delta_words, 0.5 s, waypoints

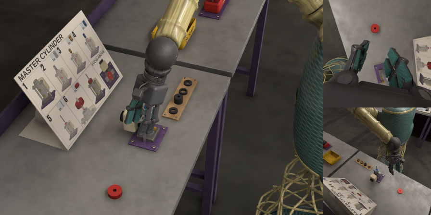R -65 1014 1055, -28 94 -18, -65 -4 76, 48. Base. Camera 1227, 0 67 74, 100 0 0

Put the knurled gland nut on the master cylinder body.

R left 34 down 46 near 42 tipaway 6 ccw 25 tipright 4 open 9 B500500500
